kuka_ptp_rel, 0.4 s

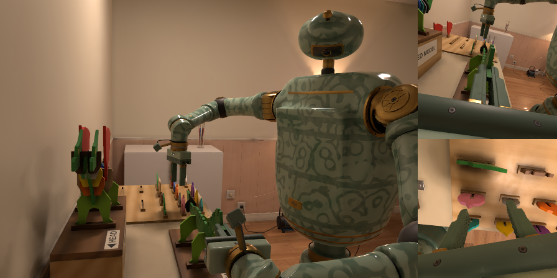R joints 86 82 -96 116 -126 90 -1, 380 -407 121, 0 0 -100, 18 -98 0, 56. L joints 37 35 -35 73 -75 101 -127, 462 144 161, -17 -98 1, -98 17 0, 6. Torso joints 331. Base. Camera 745 693 428, -40 -91 -12, -92 40 4

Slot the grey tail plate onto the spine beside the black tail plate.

R: PTP_REL {A1 -5.59, A2 4.69, A3 -1.51, A4 -3.36, A5 1.64, A6 -9.54, A7 12.91}
L: GRIP(0.0)
